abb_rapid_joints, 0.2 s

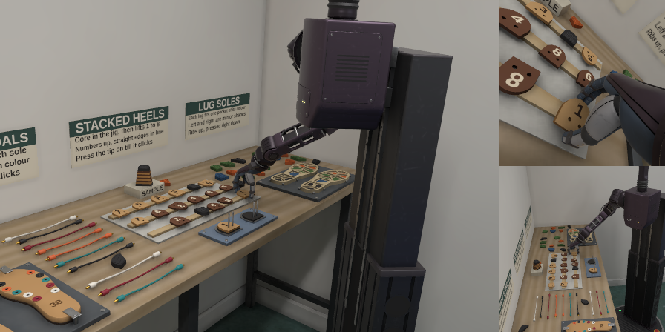R joints -49 36 21 95 8 -33 63, 176 -499 21, 1 0 -100, 64 -77 0, 52, tips 13 6 105, 20 70 105, 6 70 105, -8 33 56, -18 32 50. Torso joints 870. Base. Camera 363 1028 601, -12 -95 -30, -99 11 5
MoveAbsJ [-48.9,36.1,20.9,95.4,8.3,-33.2,63.0], vmax, fine, tool0;
g_MoveTo 52.2;
Set_thumb [12.8,5.5,104.5];
Set_index [20.1,70.2,105.3];
Set_middle [5.7,70.4,105.4];
Set_ring [-8.4,33.4,55.8];
Set_little [-18.1,32.4,49.7];
Set_torso [869.9];
Set_base [0.0,0.0,0.0];

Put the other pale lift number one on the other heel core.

g_MoveTo 35.4;
Set_thumb [12.8,17.5,103.5];
Set_index [20.1,67.2,105.3];
Set_middle [4.7,65.4,104.4];
Set_ring [-8.4,33.4,52.8];
Set_little [-17.1,33.4,47.7];
Set_base [0.0,0.1,0.0];
